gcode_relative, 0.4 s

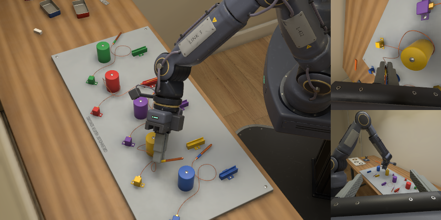R 369 -131 324, 8 99 -7, 98 -6 19, 110. L 426 462 57, 2 64 -77, -29 -73 -62, 5. Camera 292 1122 993, 12 -65 -75, -98 -19 1

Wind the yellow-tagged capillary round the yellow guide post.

T1 G91 G1 X0.0 Y-0.1 Z0.0
T2 G91 G1 X-13.7 Y-17.0 Z-5.9 A-8.7 B-2.6 C21.3 S0.0
